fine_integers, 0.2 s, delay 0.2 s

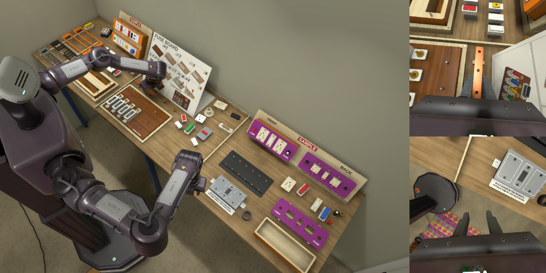R 424 -338 132, 0 1 -100, 71 -71 0, 37. L 562 390 36, -14 56 -82, 97 24 0, 19. Base. Camera 215 -730 1270, 30 44 -85, 83 -56 0
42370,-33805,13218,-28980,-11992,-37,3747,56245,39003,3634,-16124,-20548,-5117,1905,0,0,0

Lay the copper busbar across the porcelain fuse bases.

42335,-33776,13260,-28976,-11991,-43,3747,52516,37543,9460,-16123,-20583,-5116,30,3,12,-2
